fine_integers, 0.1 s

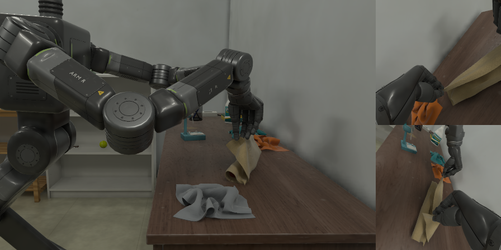R 554 -100 923, 0 0 -100, 50 87 0, 0, tips 14 38 126, 21 51 126, 5 54 128, -13 47 122, -28 49 109. L 643 101 909, 2 -1 -100, -93 37 -2, 0, tips 15 -39 125, 21 -51 126, 4 -50 126, -12 -47 121, -28 -49 109. Base. Camera 371 -942 1108, 5 98 -18, 100 -4 1
55431,-10011,92314,-8134,-30307,-8,0,1450,3806,12624,2148,5103,12574,482,5394,12768,-1300,4706,12214,-2779,4920,10887,64305,10078,90936,-17574,25853,-300,0,1466,-3925,12526,2087,-5088,12581,392,-4955,12559,-1209,-4696,12120,-2799,-4875,10930,0,0,0

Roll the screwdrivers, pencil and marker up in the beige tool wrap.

54102,-9543,91701,-7867,-30368,-4,0,1727,6533,11602,1997,4018,12075,493,4291,12240,-1292,4764,12198,-2775,4915,10887,63173,10587,90515,-17638,25948,-76,0,1683,-6363,11542,1953,-3654,11992,458,-4308,12233,-1204,-4678,12111,-2790,-4871,10930,12,-15,0
